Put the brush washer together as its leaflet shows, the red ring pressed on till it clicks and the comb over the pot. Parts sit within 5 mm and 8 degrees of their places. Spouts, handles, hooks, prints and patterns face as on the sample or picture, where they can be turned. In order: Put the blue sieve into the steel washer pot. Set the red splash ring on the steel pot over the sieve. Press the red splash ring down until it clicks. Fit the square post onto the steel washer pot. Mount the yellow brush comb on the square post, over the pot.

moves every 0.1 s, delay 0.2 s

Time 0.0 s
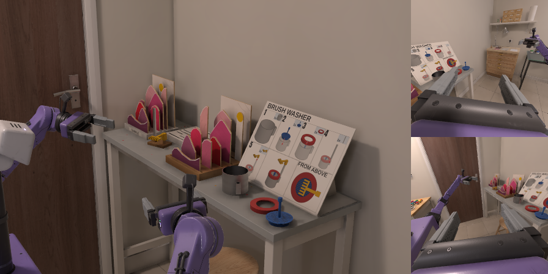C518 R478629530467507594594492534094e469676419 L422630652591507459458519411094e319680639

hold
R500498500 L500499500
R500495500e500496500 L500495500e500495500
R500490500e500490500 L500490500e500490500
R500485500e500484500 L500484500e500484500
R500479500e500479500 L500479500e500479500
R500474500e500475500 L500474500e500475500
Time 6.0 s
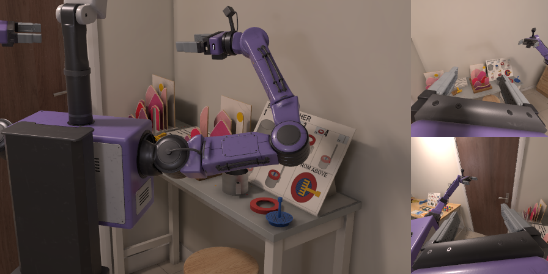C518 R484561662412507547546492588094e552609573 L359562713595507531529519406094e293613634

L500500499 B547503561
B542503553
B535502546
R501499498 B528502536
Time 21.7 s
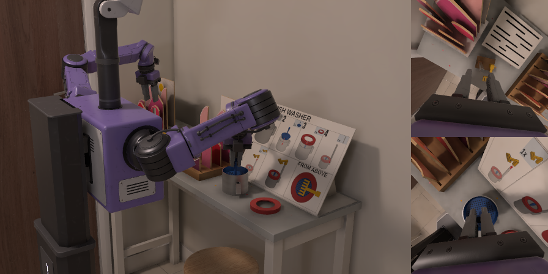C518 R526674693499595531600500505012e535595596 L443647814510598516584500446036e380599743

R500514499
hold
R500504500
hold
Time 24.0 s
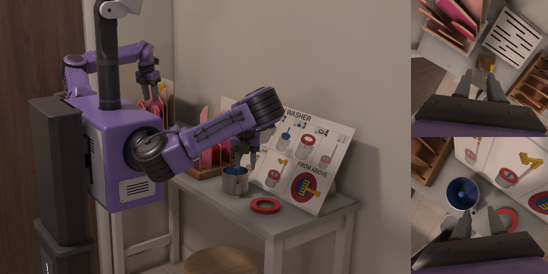C518 R534668675506595529598500480041e535590581 L443647814510598516584500446036e380599743

R528513456500525499500
R527514457501524499500
R526515459501523499500
R523515463502521499500
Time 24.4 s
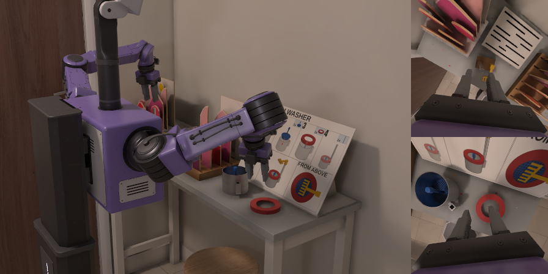C518 R544672660515595527588500453041e535590569 L443647814510598516584500446036e380599743

R518513471501517499500
R513509480501512499500
R507505489
hold
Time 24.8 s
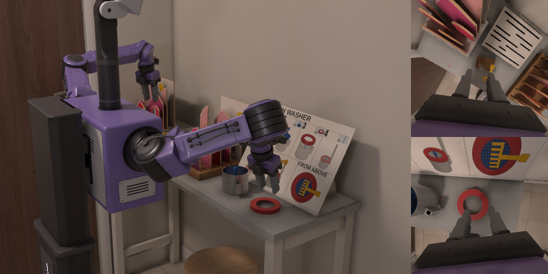C518 R551677649521594525575500434041e535592559 L443647814510598516584500446036e380599743

R501501498500501500500
hold
R500500500
hold
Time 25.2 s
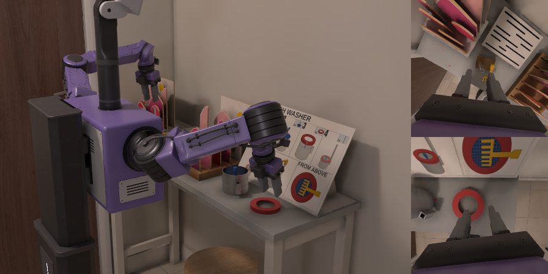C518 R552678647523594524573500431041e535592557 L443647814510598516584500446036e380599743

hold
R501506501
R503513502
R505525504
R507533506
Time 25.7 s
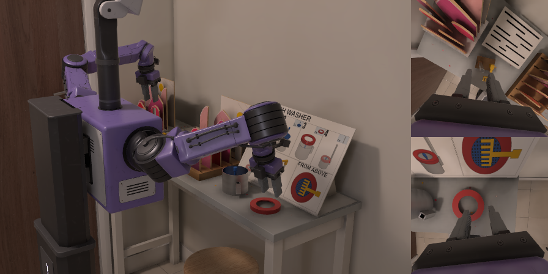C518 R552678647523594524573500431041e535593557 L443647814510598516584500446036e380599743

R508534507
R507531506500500499500
R506523505
R504517504
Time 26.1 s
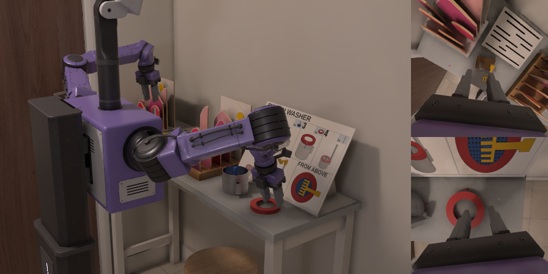C518 R555688649522594524573500431041e537596561 L443647814510598516584500446036e380599743

R503510503
R501505501
hold
R500500499500500500460
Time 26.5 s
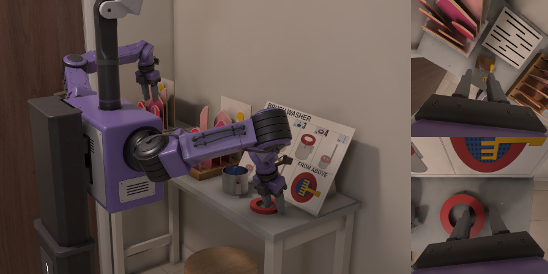C518 R556694650523594524573500431041e539599565 L443647814510598516584500446036e380599743

hold
hold
hold
hold
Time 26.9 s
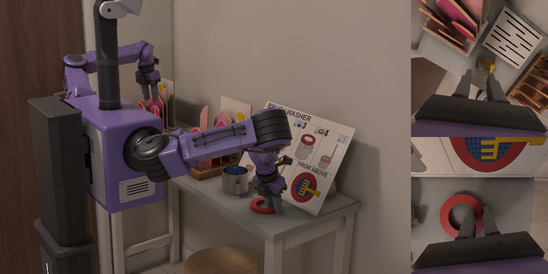C518 R556694650523594524573499431021e539599565 L443647814510598516584500446036e380599743

hold
R500494500
R500488500
R500476501
R498467503500499500500
R495457510500495500500
R490451518500491501500
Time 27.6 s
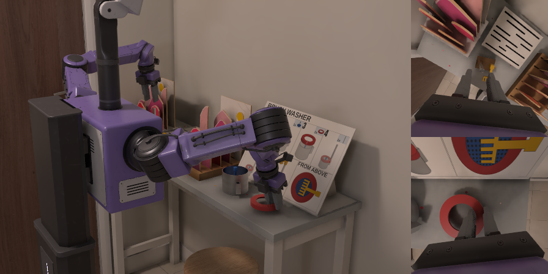C518 R556690650523594524573500431021e538598564 L443647814510598516584500446036e380599743

R486448527499488501500
R482449534500487501500
R477457541500487500500
R474469547500486500500
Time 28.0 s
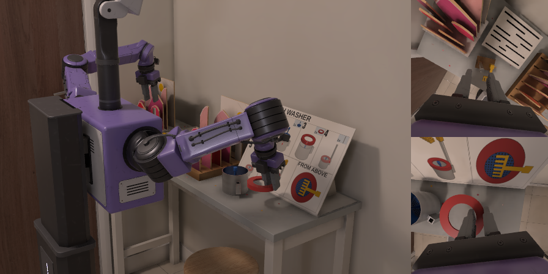C518 R553674656520594526579500438021e536592564 L443647814510598516584500446036e380599743

R474486547500487500500
R476502544501488500500
R482511533501491500500
R488512522501494500500
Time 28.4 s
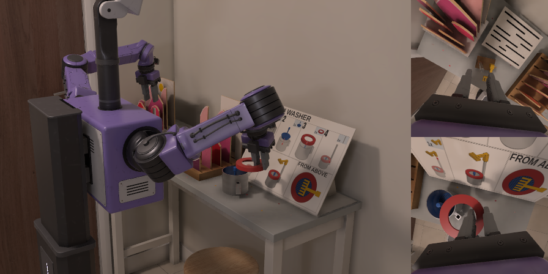C518 R545665671516595528587499451021e535587574 L442647814510598516584500446036e380599743

R494508511
R497504504
hold
hold
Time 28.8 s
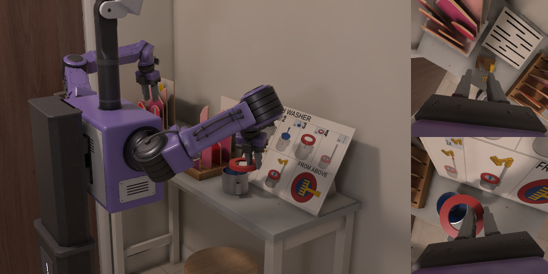C518 R541668678514594529590500457021e535589582 L443647814510598516584500446036e380599743

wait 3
R497500504
R494500510
R487500519
R484500525500500499500
R484504523
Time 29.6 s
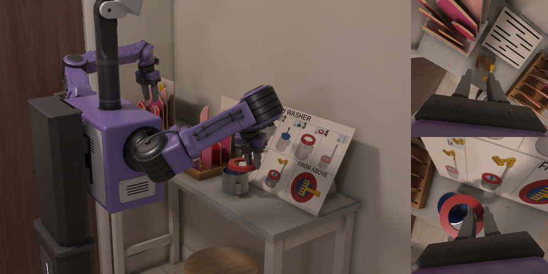C518 R540668679514594530590500457021e535589583 L443647814510598516584500446036e380599743

R488508518
R493512509
R497513504
R499514500
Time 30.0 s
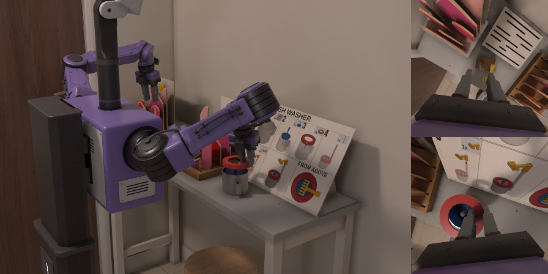C518 R535669686515594529590499457021e533589591 L442647814510598516584500446036e380599743

R500513500
R500512500
R500510500
R500509500
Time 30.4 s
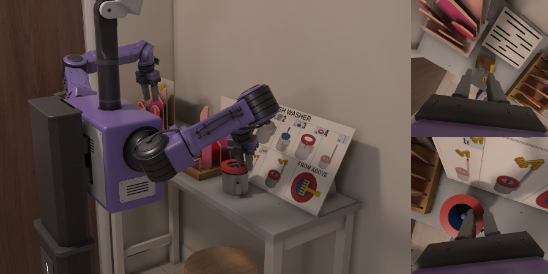C518 R534674687515594530590499457021e534591593 L443647814510598516584500446036e380599743

R500508500
R500506500
hold
hold
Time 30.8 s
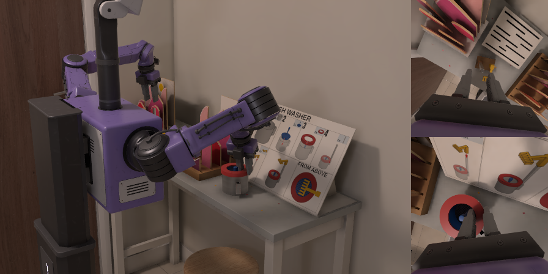C518 R534677687515594530590499457021e534593594 L443647814510598516584500446036e380599743

R500500499500500500510
R500500499500500500506
hold
R500500500
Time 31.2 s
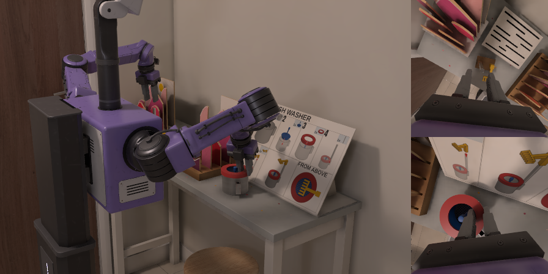C518 R534678687515594530590499457021e534593594 L443647814510598516584500446036e380599743

R500499500
R499494498
R498487497
R495479496
R491476500500500500532
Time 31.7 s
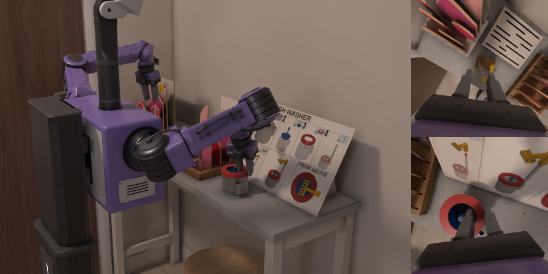C518 R534677687515594530590499457027e534593594 L443647814510598516584500446036e380599743

R485481511
R481490522500500500540
R482501525500500500514
R487509520e493502523
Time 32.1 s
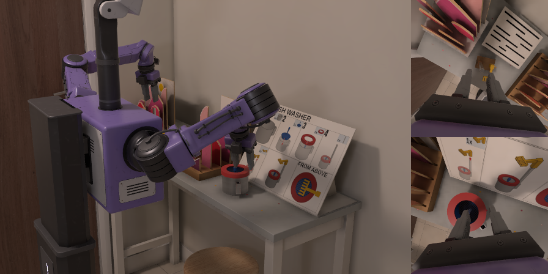C518 R532671687515594530590499457058e533590592 L443647814510598516584500446036e380599743

R493514510
R498515503
R499514500
R500513500
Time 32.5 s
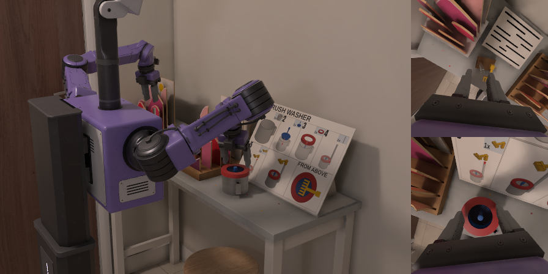C518 R527672694515594530590499457072e531590600 L442647814510598516584500446036e380599743

R500513500
R500516500
R500519500
R500520500
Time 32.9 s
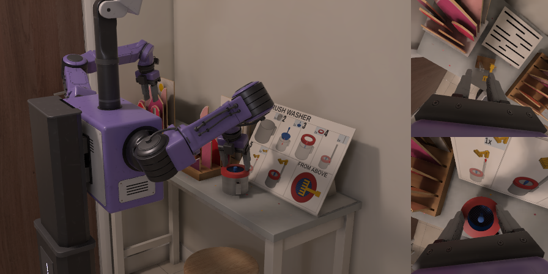C518 R527675694515594531590499457072e531591601 L442647813510598516584500446036e380599743

hold
hold
hold
R500515500 L505508502
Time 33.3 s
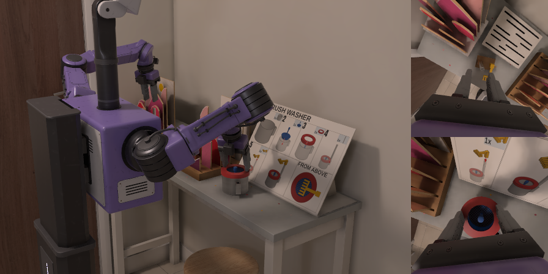C518 R527675694516594532590500457072e531592601 L442647813510598516584500446036e380599743

R500508500 L507515502499502500500
R500496500 L509527503
R500484500 L509534503499503500500
R500471499 L506535503
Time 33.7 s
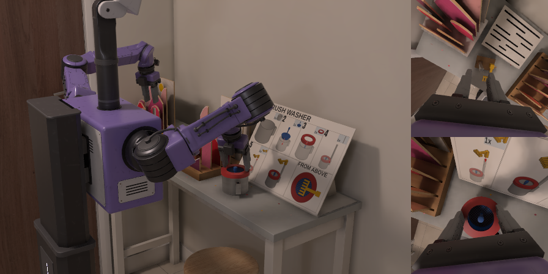C518 R527675694515594531590500457072e531592601 L443649813510598516583500445036e381599743

R502462494500501500500 L504530503
R508465479500505500500 L502523502
R516474463499509500500 L502518502500500500465
R524481449499513501500 L502511501
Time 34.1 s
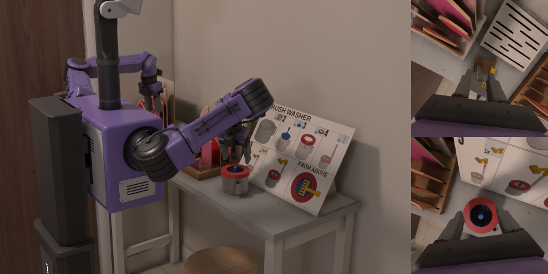C518 R527667693515594530590499456072e530589599 L445660815511598515582500443036e382602745

R527486441499515501500
R527489436499517501500
R526492435499517501500
R525494434499517501500
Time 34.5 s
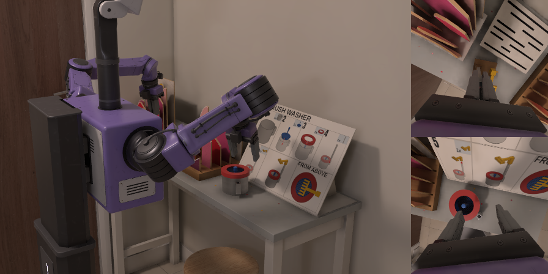C518 R534660678519594527583500444072e532584585 L446663815510598515582500443009e383603745

R526496434499517500500
R525499434499517500500
R525501434499517500500e488506442
R524503433499517500500
